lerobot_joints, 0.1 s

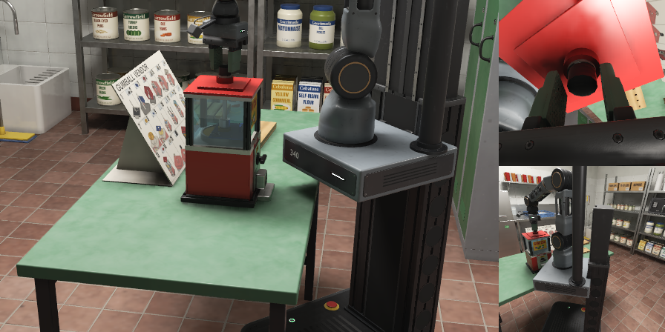R joints 30 -10 125 0 65 124, 324 -150 332, 0 0 -100, 44 -90 0, 39. Torso joints 491. Base. Camera 1156 1261 718, -50 -78 -37, -84 53 2
{"j1.pos": 29.6, "j2.pos": -9.7, "j3.pos": 124.6, "j4.pos": 0.1, "j5.pos": 65.2, "j6.pos": 124.2, "grip.pos": 41, "t1.pos": 490.7, "forward.pos": 0.0, "left.pos": 0.0, "turn_left.pos": 0.0}

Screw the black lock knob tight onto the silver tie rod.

{"j1.pos": 29.5, "j2.pos": -12.2, "j3.pos": 121.2, "j4.pos": 0.1, "j5.pos": 71.1, "j6.pos": 124.3, "grip.pos": 41, "t1.pos": 490.7, "forward.pos": 0.1, "left.pos": 0.0, "turn_left.pos": 0.0}
